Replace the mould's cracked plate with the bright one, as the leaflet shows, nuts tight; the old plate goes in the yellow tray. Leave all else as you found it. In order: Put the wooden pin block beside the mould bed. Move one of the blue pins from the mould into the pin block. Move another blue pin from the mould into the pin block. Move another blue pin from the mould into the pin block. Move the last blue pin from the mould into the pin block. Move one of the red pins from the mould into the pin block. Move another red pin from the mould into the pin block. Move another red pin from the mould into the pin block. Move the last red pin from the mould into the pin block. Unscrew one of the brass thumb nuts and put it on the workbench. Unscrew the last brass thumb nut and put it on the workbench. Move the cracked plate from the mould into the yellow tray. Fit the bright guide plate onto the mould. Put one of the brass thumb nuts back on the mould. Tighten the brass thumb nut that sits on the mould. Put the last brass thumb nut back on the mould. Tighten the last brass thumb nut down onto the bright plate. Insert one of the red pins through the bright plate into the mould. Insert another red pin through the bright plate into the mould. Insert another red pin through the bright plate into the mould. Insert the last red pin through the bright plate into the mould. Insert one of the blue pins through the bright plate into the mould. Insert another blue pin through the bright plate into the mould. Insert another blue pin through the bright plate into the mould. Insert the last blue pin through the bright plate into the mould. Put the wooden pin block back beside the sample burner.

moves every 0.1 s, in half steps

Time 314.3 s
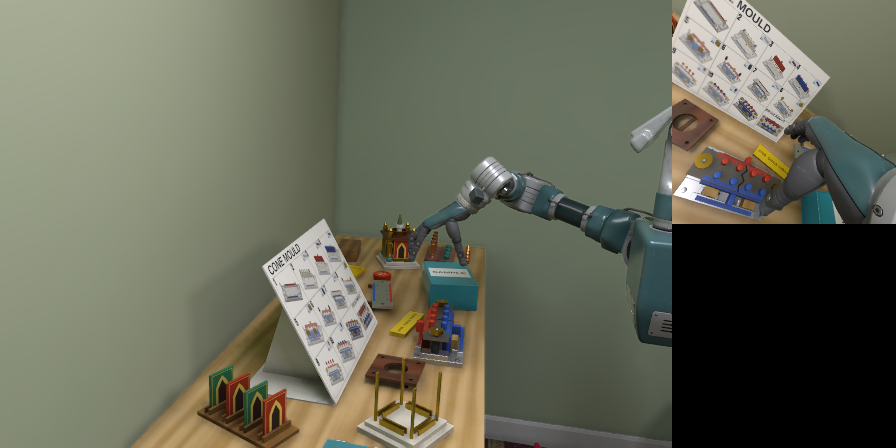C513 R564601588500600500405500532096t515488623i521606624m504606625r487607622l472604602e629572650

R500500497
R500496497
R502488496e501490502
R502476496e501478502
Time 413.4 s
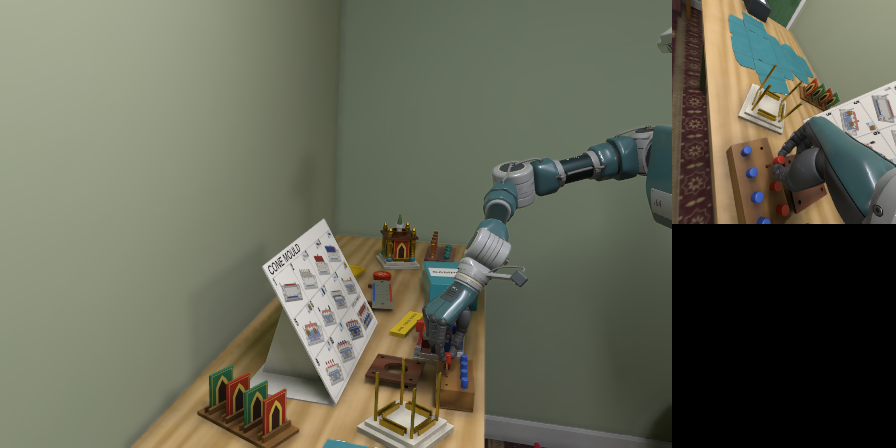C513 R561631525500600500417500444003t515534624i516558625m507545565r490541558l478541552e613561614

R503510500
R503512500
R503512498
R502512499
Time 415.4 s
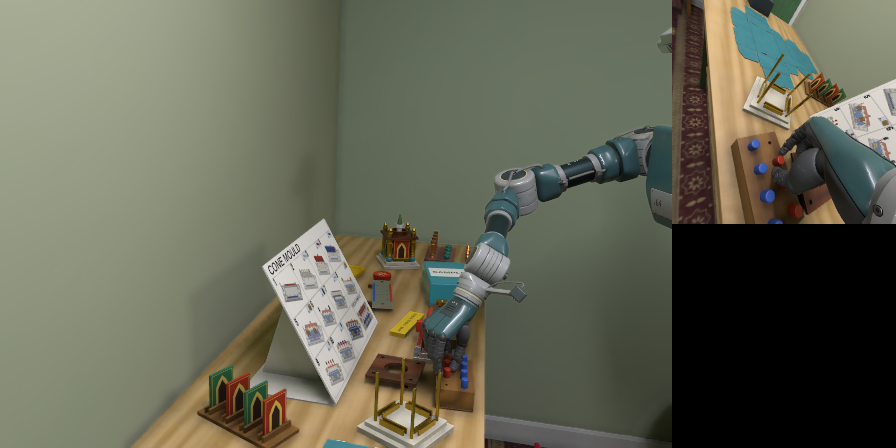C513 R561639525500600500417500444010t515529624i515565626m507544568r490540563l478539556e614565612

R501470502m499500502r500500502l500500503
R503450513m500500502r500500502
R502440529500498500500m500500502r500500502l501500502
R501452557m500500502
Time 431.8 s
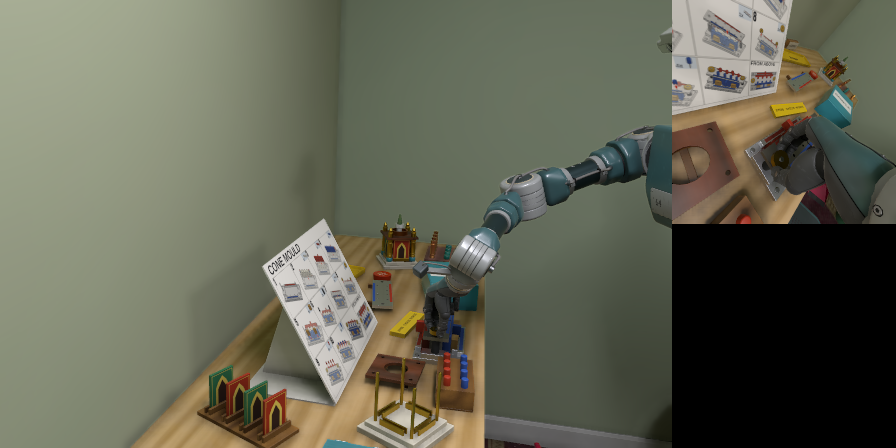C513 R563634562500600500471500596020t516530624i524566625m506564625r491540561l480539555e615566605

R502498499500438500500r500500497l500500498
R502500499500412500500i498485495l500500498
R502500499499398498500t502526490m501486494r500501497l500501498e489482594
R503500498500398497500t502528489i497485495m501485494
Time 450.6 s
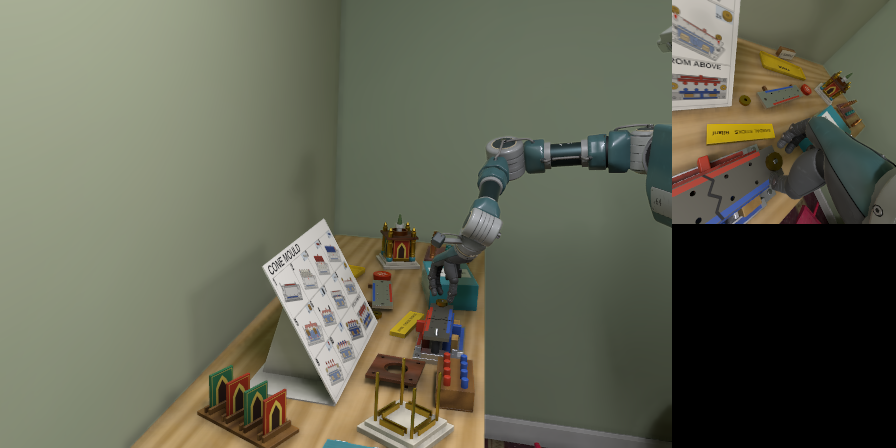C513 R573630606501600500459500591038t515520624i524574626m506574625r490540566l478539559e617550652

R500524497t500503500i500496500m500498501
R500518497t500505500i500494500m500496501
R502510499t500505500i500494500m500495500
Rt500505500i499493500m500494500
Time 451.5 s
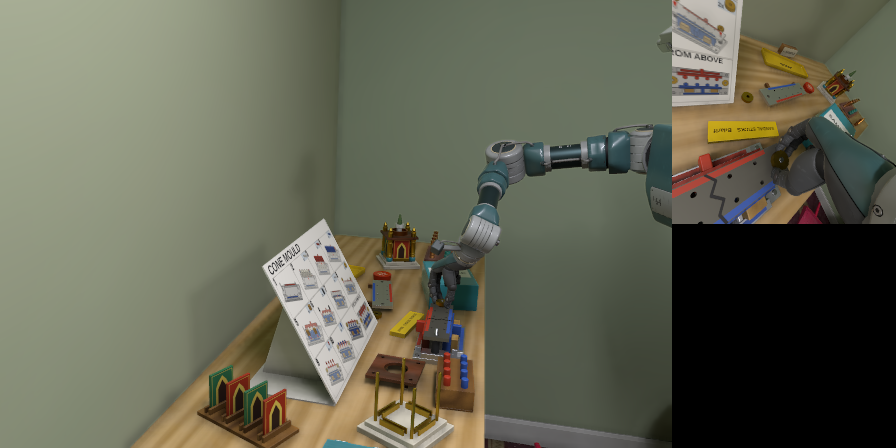C513 R573634606501600500458500591022t515529624i524565626m506566625r490540565l478539559e617553651

R503498498500494500500t503533487i497481493m499483493
R503498498498492501500t503531487r500500497l501501497
R503498498498490501500t502528489i497483494m500486494r500500497
R503498498500480500500t503531487i496481493m500485493r500500497l500500498
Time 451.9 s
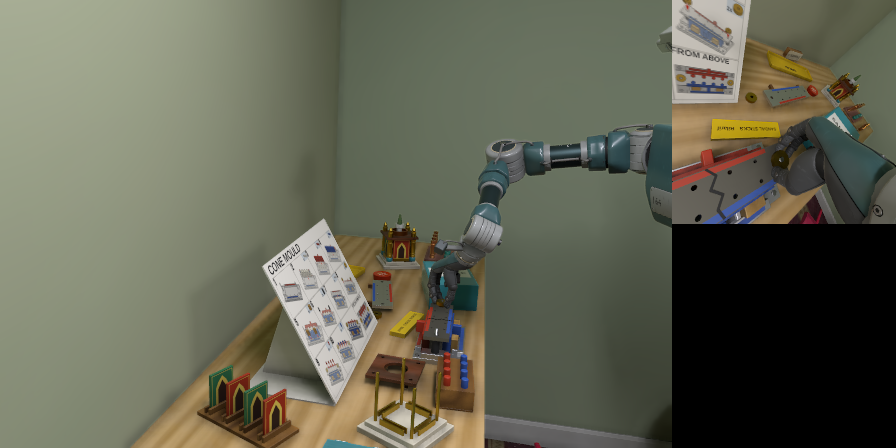C513 R573634606500600500452500588020t516530624i525564626m506565625r490540561l479540555e618552652

R503498498500464500500r500500497l500500498
R502498499500436500500l500500498
R502498499500410500500r500501497l500501498
R502498499500396500500
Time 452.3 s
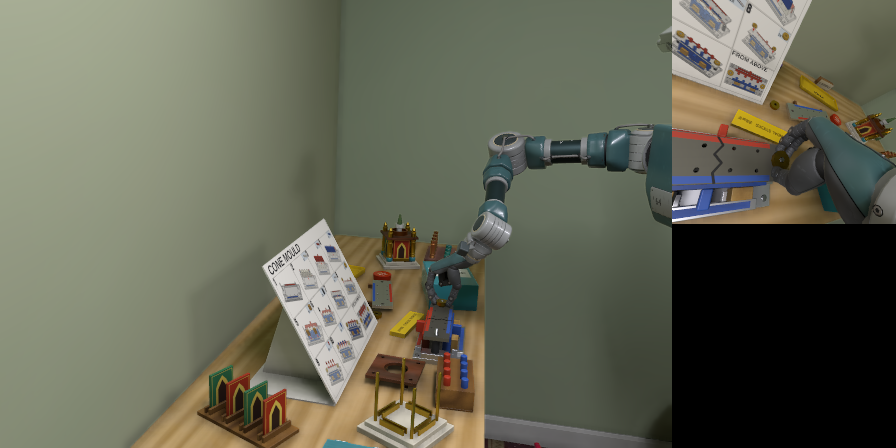C513 R573634606500600500416500554020t516530624i524564626m505565625r490541558l479540553e621548660

R502498499500392500500e538466566
R502498499500392500500t502531487r500501499l500501499
R502498499497394500500e545478562
R503500498497394500500
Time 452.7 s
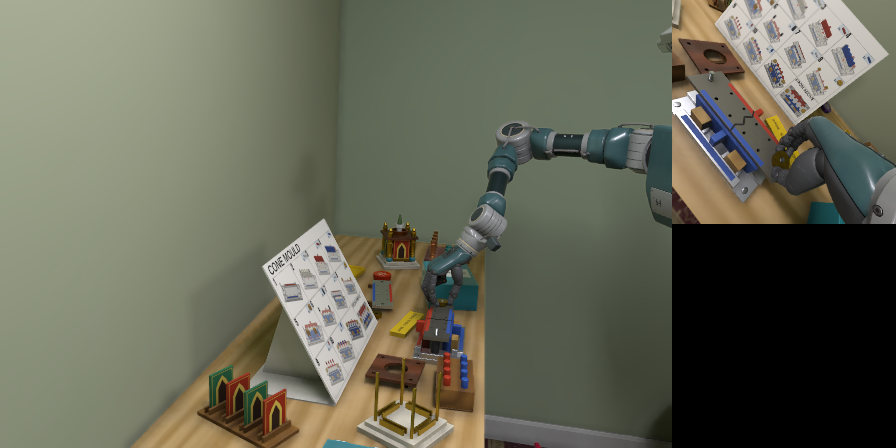C513 R572634606501600500402501481020t516530624i523564626m505565625r490542557l478542552e629542673

R503498498498400501500t501524491i498486495m500488495
R500498497498432501500t500508498i499495499m500496499e499462498
R500498497498470501500t500499500i500501500m500501500
R502498499500492500500t501499500i500502500
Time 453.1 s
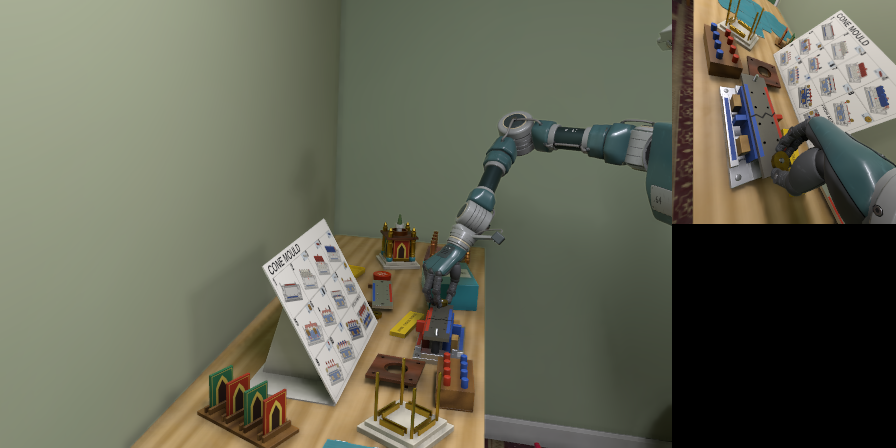C513 R572634606500600500418500443024t515527624i523565626m505566625r490542557l478542552e630535675

Rt501500500i500502500m500502500
Rt500499500i500502500m500502500
Rt500495500i500506500m500505500r500499502l500499501
Rt500493500m501506500l500500503
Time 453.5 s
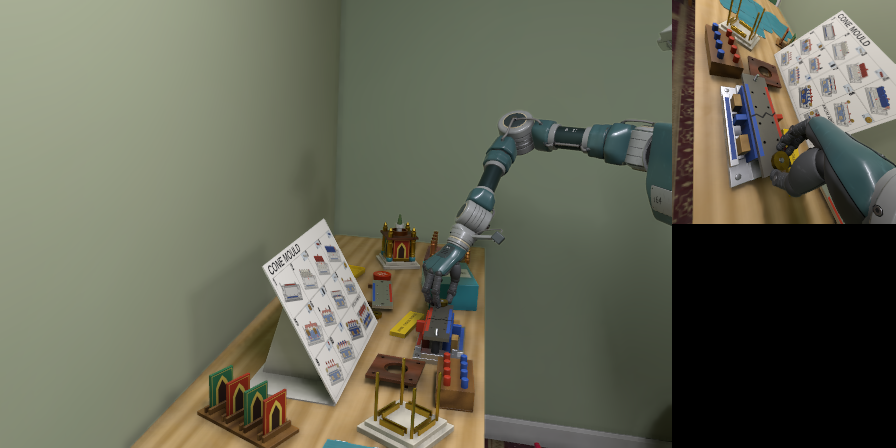C513 R572634606500600500418500443031t515524624i524570626m505570625r491541558l478541552e630535674

Rt500495500m501503500r500499506l500498505
Rt500499500r500499504l500499503
hold
Rr500500502l500500502
hold
Rr499500503l501499503
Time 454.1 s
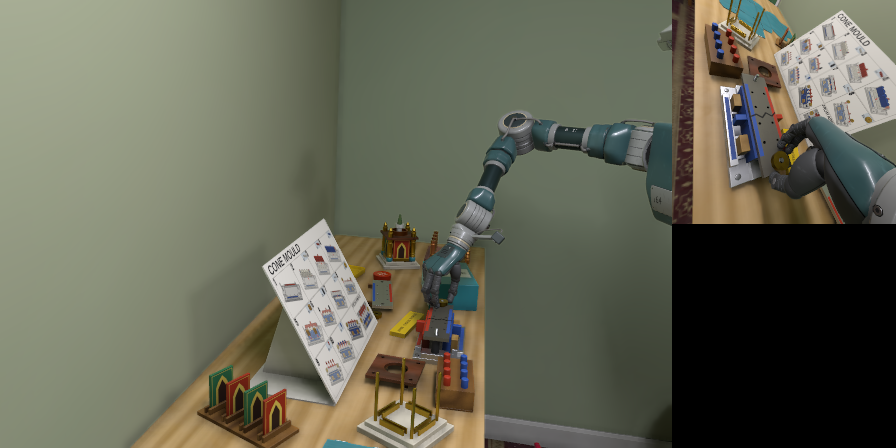C513 R572634606500600500418500443036t516521624i524572626m506572625r491540564l478540558e630535674

hold
Rr500500502
R499500498
R478500501e494498492
R460498503e484500482
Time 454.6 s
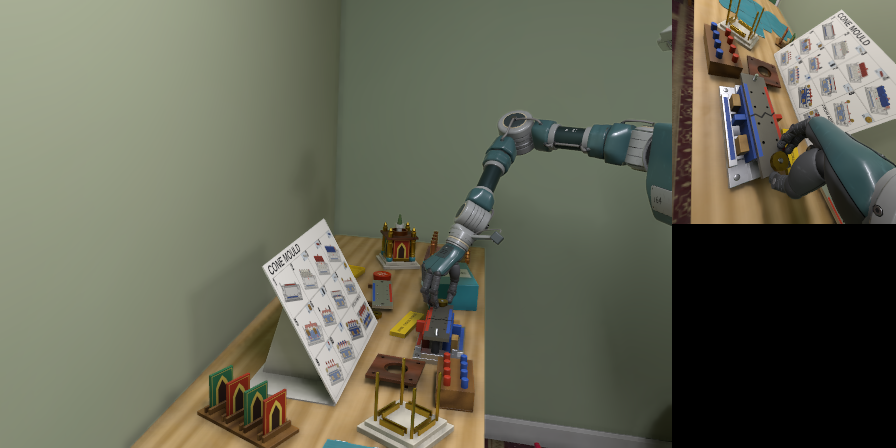C513 R571634606500600500418500443036t516521624i524572626m506572625r490540566l479539559e630535673

R451498495e482504476
R457498480t500502500e481508475
R479502463t501505499e483524481
R499496453t502505500
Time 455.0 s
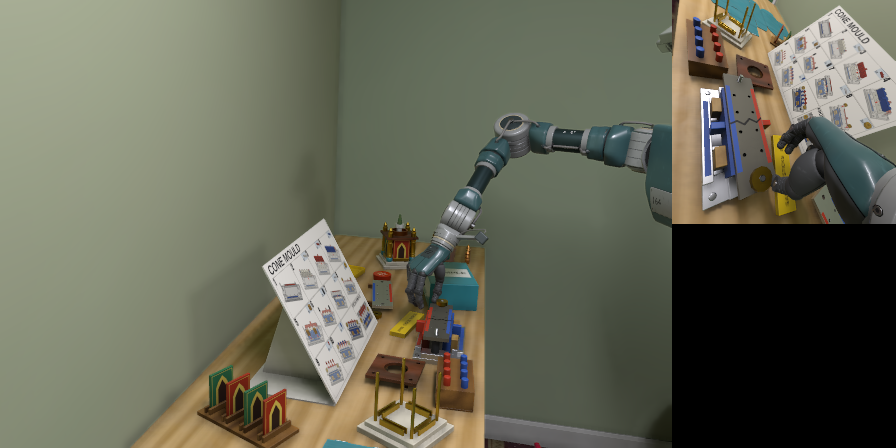C513 R562634604501600500418501443037t512520624i524572626m506572625r490540566l479539559e626537669

R526500458
R544500472t505501500e511526514
R548502496t505498500
R543502520t504495501
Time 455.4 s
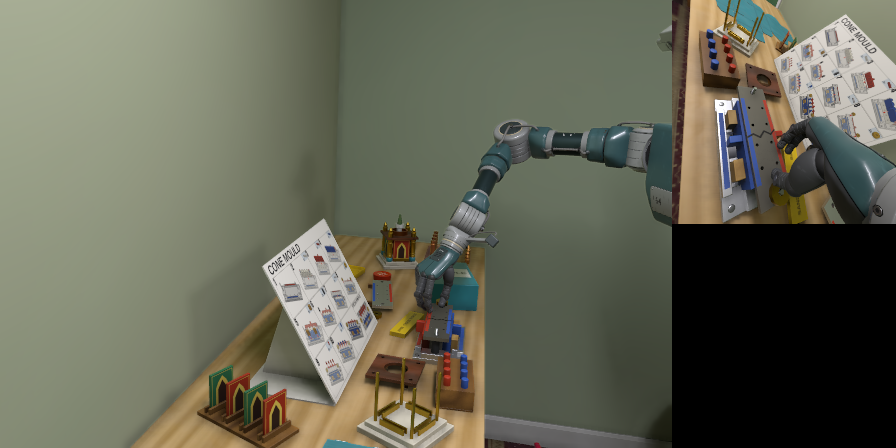C513 R568633598500600500418500443030t516527624i524572626m506572625r490540566l479539559e627541671

R524502535t501494501
R506502541t498492501
R484502538t495493501
R468502527t493495500
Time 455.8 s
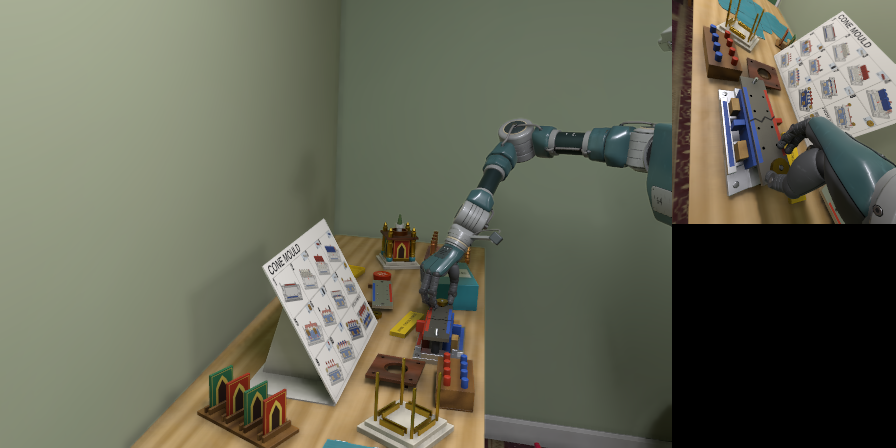C513 R570634605501600500418500443039t521518625i524572626m506572625r490540566l479539559e631540675

R460500503t492501500
R461496482t494504499
R480498465t498505500
R502498456t501505500
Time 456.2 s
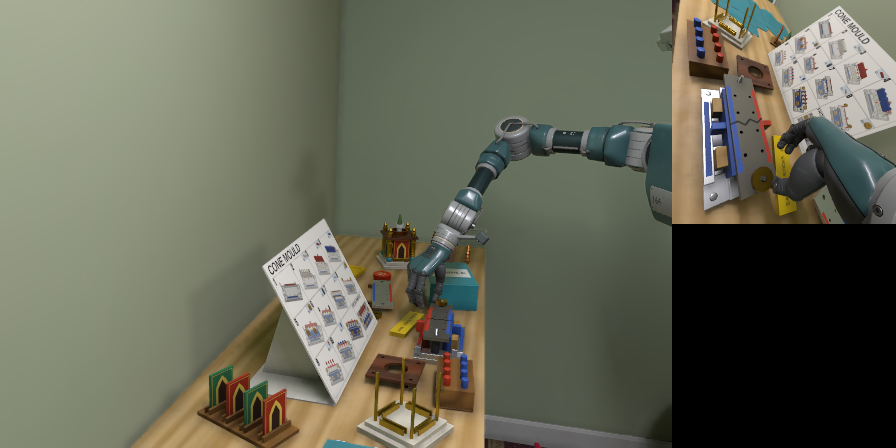C513 R562634604501600500418501443040t510517624i524572626m506572625r490540566l479539559e627539670

R524498459t503505500
R541500471t507504500
R548500494t509499501
R543502517t508494502
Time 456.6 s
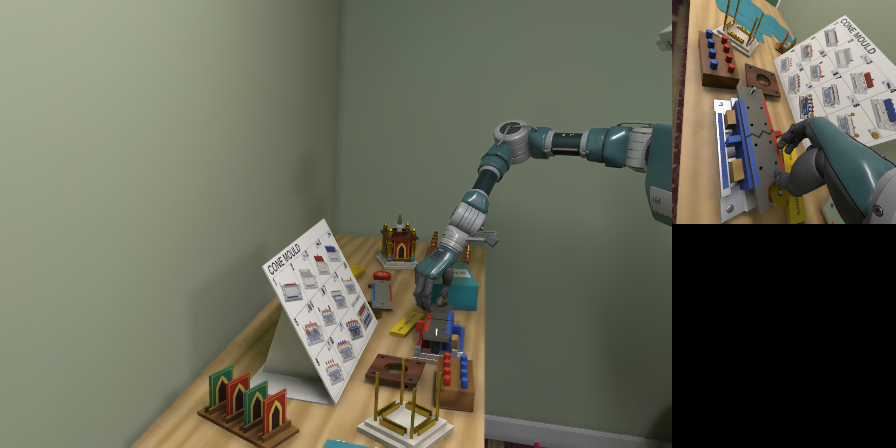C513 R567633598500600500418500443028t513529623i524572626m506572625r490540566l479539559e627541671

R528504537t505491502
R508504544t501489501
R485504539t497490501
R468502527t494494500
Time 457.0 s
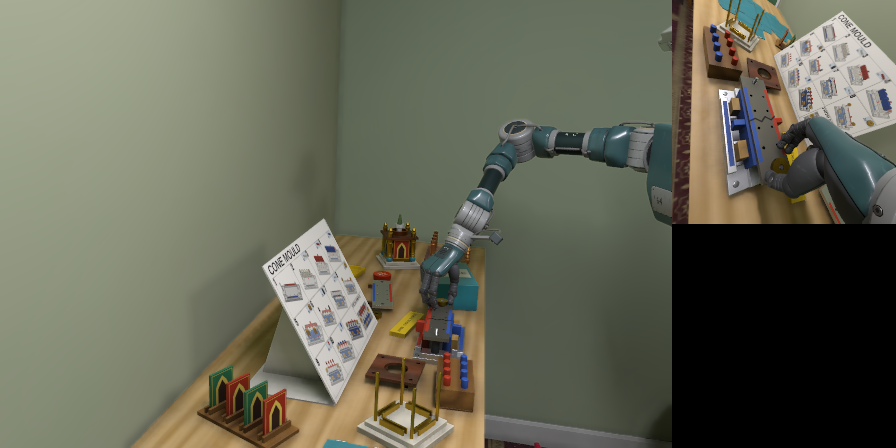C513 R570633605500600500418500443039t522518625i524572626m506572625r490540566l479539559e631540675

R460500503t493499500
R462498484t493504500e472486466
R480498465t497506500
R499496456t500509499
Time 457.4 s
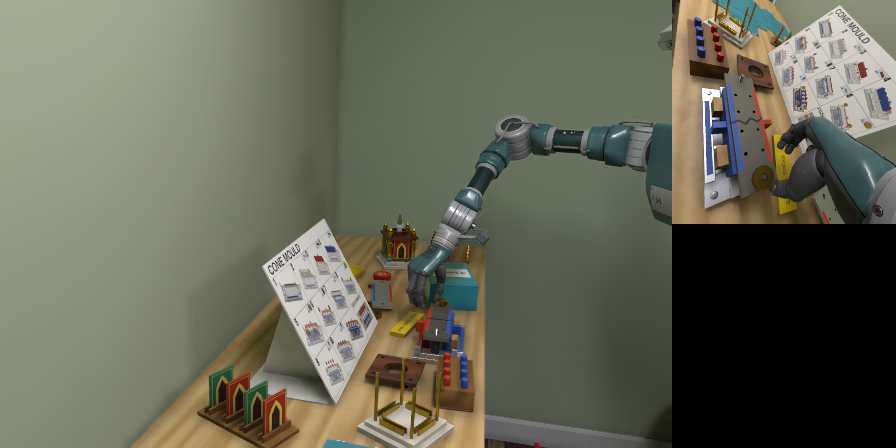C513 R563634604500600500418501443043t510514625i524572626m506572625r490540566l479539559e627538670

R523498457t504509499
R541498468t508507500
R550500492t510500501
R545502519t508495502
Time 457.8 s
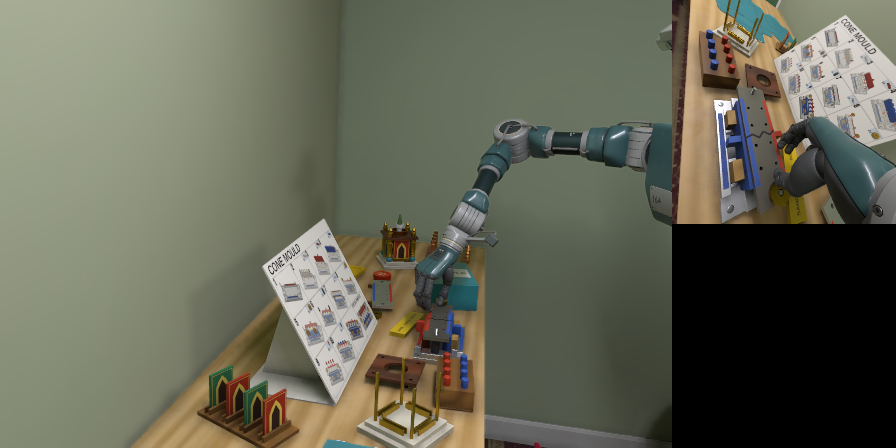C513 R567633598500600500418500443028t514529623i524572626m506572625r490540566l479539559e627540671

R528504537t505493502
R508504544t501491501
R485502539t497491501
R468500527t493493500
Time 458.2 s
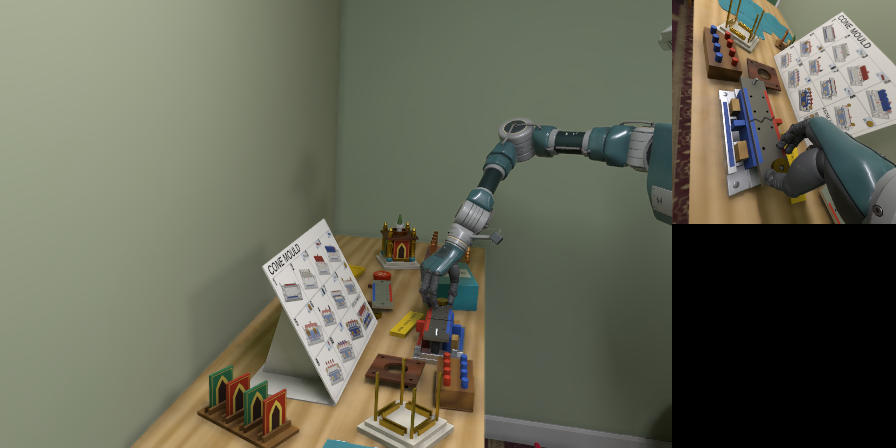C513 R570633605500600500418500443038t523519625i524572626m506572625r490540566l479539559e631540675

R459500506501500502500t492499500
R462498484t492504500e484510479
R478498464t495508500
R499498456t499510499
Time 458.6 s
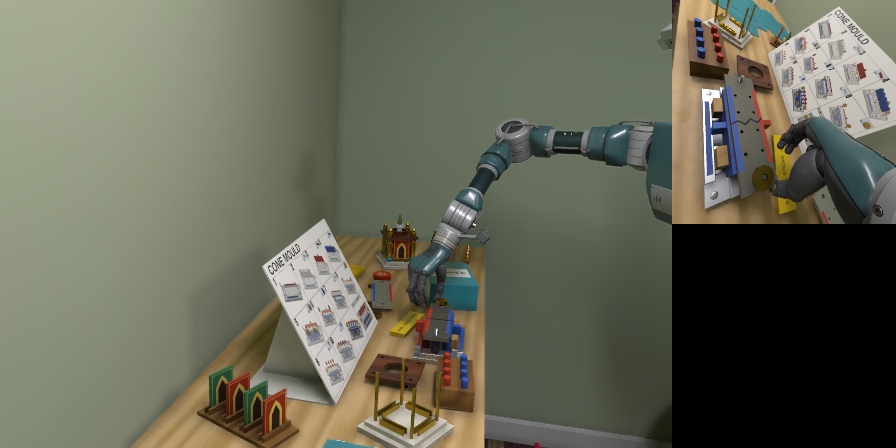C513 R563633604500600500418500443043t510514625i524572626m506572625r490540566l479539559e628540671

R521498459t504510499
R540498470t508508500
R550500492t510501501
R546502518t509496501
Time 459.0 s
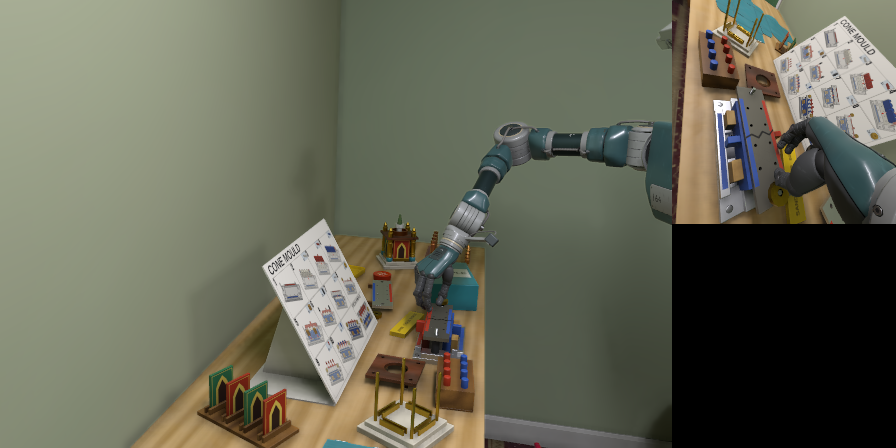C513 R567633598500600500418500443027t513530623i524572626m506572625r490540566l479539559e628542672

R528504537t506492501
R508504544t501490502
R486504538t497490502
R467500526t493493501
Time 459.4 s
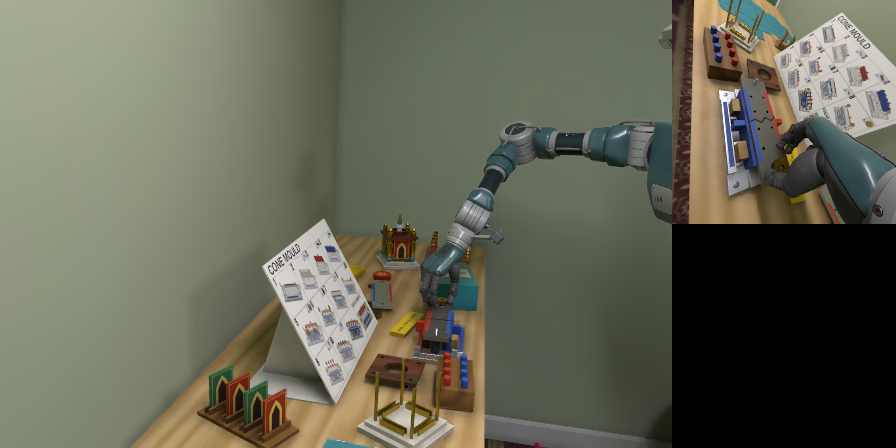C513 R570633605500600500418500443038t523519625i524572626m506572625r490540566l479539559e632542676

R459500506t492498500
R461498485t492504499
R476496465t495508499
R498496454t499510499
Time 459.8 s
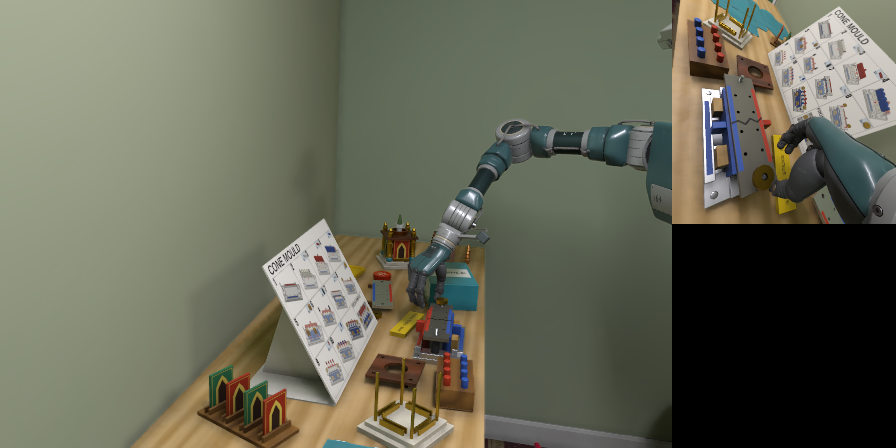C513 R562633604500600500418500443043t510514624i524572626m506572625r490540566l479539559e628540671

R523496457t503510500
R541498468t508507500
R549500495t510501501
R545502519t508496501e521498527
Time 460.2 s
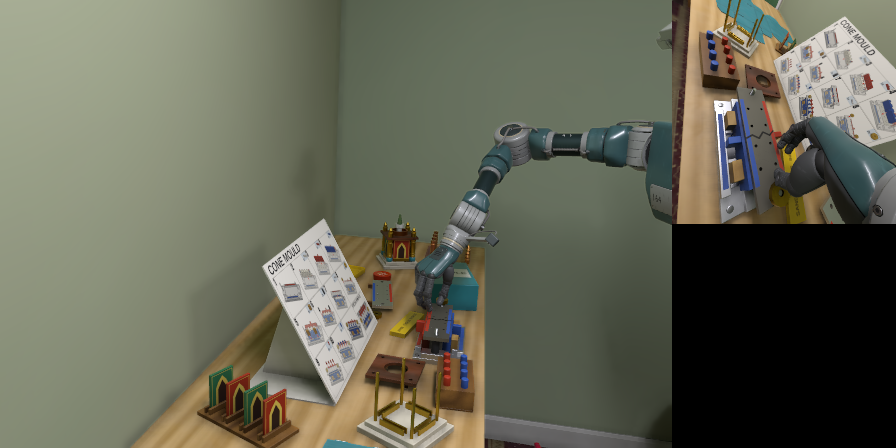C513 R568632598500600500418500443029t514529623i524572626m506572625r490540566l479539559e628543672

R525502536t505494501e519490525
R506502541t501494501e517492519
R484500535t497495501
R468500524t494498500
